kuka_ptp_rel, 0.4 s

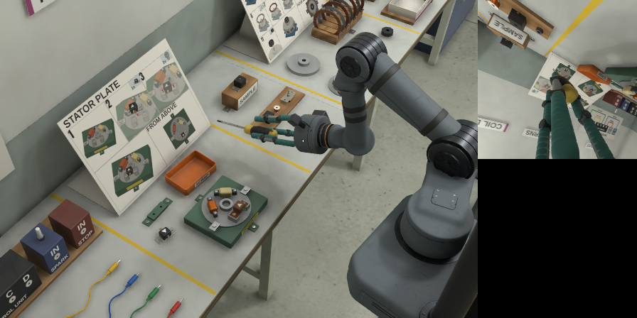R joints 72 -73 60 137 140 103 -107, 613 -97 120, 92 16 -37, -40 24 -89, 38. Torso joints 771. Base. Camera -126 826 1274, 45 -51 -73, -74 -67 1

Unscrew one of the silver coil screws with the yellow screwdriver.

PTP_REL {A1 -5.39, A2 27.76, A3 -10.49, A4 -17.04, A5 -36.67, A6 -35.77, A7 57.19}
GRIP(21.8)
